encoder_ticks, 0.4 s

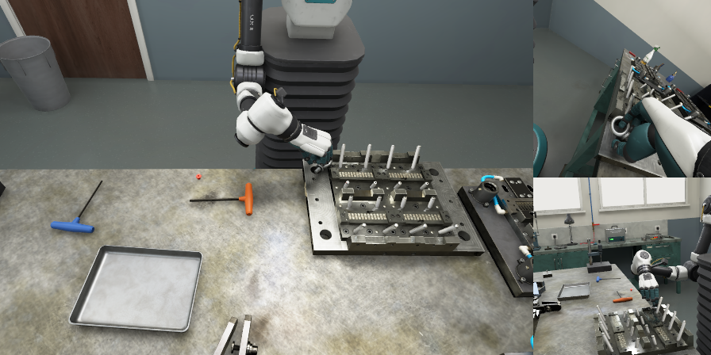R joints 14 2 93 -129 97 111, 397 -10 47, -5 22 -98, 16 97 21, 12, tips 15 28 124, 15 66 126, 7 44 74, -10 40 66, -22 39 59. Torso joints 391. Camera 1022 -208 686, -66 6 -75, 5 100 5
2206,2071,3102,585,3152,3308,12,15,28,124,15,66,126,7,44,74,-10,40,66,-22,39,59,391

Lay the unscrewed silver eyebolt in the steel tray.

2220,2071,3084,566,3161,3301,12,15,28,124,15,66,126,7,44,74,-10,40,66,-21,39,58,391
